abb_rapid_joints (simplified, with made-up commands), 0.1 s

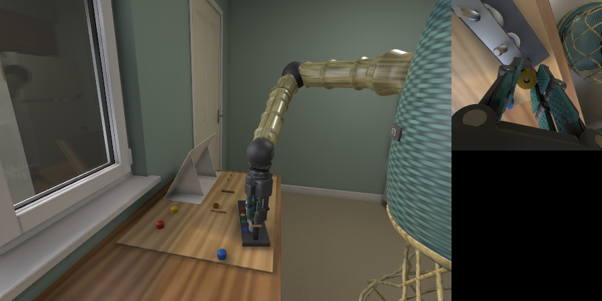R joints 95 41 51 128 -110 -61 31, 509 -132 126, 0 -1 -100, -86 51 0, 25. Torso joints 824. Base. Camera 332 539 563, 39 -88 -28, -91 -41 1
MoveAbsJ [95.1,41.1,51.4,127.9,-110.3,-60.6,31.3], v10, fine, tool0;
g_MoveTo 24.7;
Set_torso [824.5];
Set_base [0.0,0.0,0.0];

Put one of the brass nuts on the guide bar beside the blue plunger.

MoveAbsJ [92.7,42.6,54.2,128.2,-111.2,-62.5,57.6], v150, fine, tool0;
g_MoveTo 0.0;
